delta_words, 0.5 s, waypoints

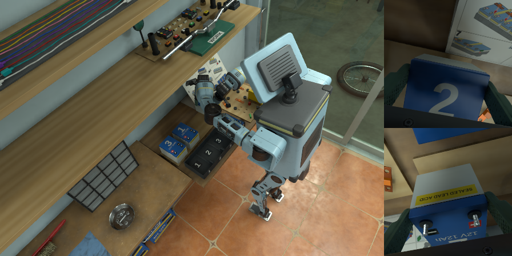R -28 1327 1181, -29 93 23, -62 0 -79, 99. L -123 1328 1256, -17 98 13, 63 1 78, 99. Base. Camera 1474, -11 79 60, 99 14 0

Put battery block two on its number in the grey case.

R right 25 up 72 near 20 tipaway 0 close 10 L right 23 up 73 near 19 tipaway 0 close 10 B500500500
